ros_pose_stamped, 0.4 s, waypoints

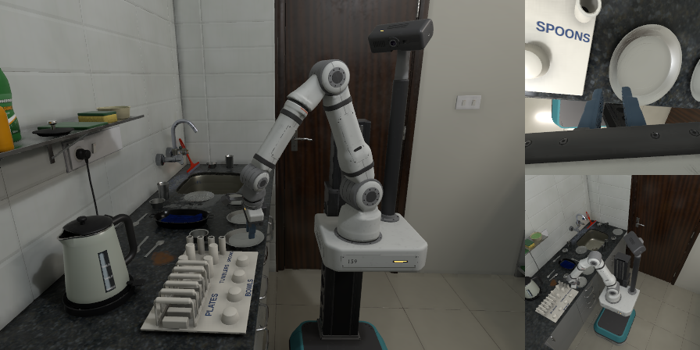R 120 -379 916, -29 -10 -95, -91 -28 30, 24. Base. Camera 1129 -305 1419, -96 -3 -29, -3 100 -2
pose: {position: {x: 0.1196, y: -0.3787, z: 0.9156}, orientation: {x: 0.794, y: -0.588, z: -0.087, w: 0.126}}
gripper: {position: 0.0240}
base: {forward: 0.0000, left: 0.0000, turn_left: 0.000}

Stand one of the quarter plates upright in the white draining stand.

pose: {position: {x: 0.1224, y: -0.3779, z: 0.9053}, orientation: {x: 0.795, y: -0.587, z: -0.086, w: 0.126}}
base: {forward: -0.0001, left: 0.0000, turn_left: 0.000}
